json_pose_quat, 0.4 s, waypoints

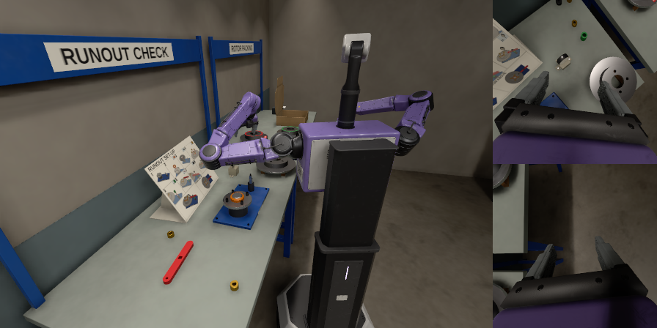R 617 -217 1035, 55 -11 -83, -20 -98 0, 74. L 391 401 1139, 46 19 -87, 37 -93 0, 94. Base. Camera -856 371 1551, 90 2 -43, 0 -100 -4
{"right": {"position": [0.617, -0.217, 1.035], "rotation": [0.028, 0.952, -0.095, 0.290], "gripper": 0.074}, "left": {"position": [0.391, 0.401, 1.139], "rotation": [0.049, -0.949, -0.184, -0.253], "gripper": 0.094}, "base": [0.000, 0.000, 0.000]}

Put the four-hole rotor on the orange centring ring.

{"right": {"position": [0.617, -0.216, 1.035], "rotation": [0.027, 0.952, -0.091, 0.290]}, "left": {"position": [0.389, 0.403, 1.139]}, "base": [0.011, 0.000, -0.062]}
